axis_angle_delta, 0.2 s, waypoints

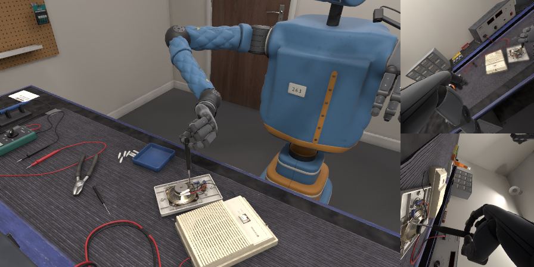R 654 -184 139, 95 -22 -23, 29 89 36, 0, tips 17 35 107, 25 56 110, 6 45 64, -14 43 56. L 439 201 280, 0 0 -100, -100 0 0, 96, tips 17 13 122, 29 -106 123, 6 -107 125, -18 -107 121. Camera 1105 159 548, -69 -46 -55, -55 83 0

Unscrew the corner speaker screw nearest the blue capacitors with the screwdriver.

right position: 0.0 0.1 -0.1; rotation: -0.01 -0.07 1.00 9.5; thumb: 0.3 1.3 -0.6; index: -0.1 -1.3 -1.0; middle: 0.0 0.0 0.0; ring: 0.0 0.0 0.0
left position: 0.0 0.0 0.0; rotation: 0.50 -0.86 0.04 0.1
